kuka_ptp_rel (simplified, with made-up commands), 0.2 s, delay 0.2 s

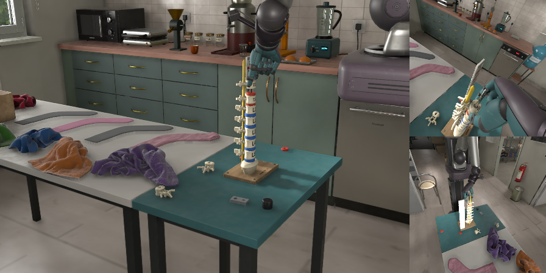R joints -6 29 -2 132 88 -35 0, 436 -83 293, 32 4 -95, 12 -99 0, 15, tips 15 26 124, 15 67 125, 6 45 62, -10 43 56, -22 42 51. Torso joints 792. Base. Camera -64 1127 561, 45 -83 -32, -88 -47 -1

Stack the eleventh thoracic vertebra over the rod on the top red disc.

PTP_REL {A1 -0.01, A2 0.52, A3 -0.01, A4 -0.09, A5 -0.58, A6 -0.03, A7 0.73}
GRIP(0.1)
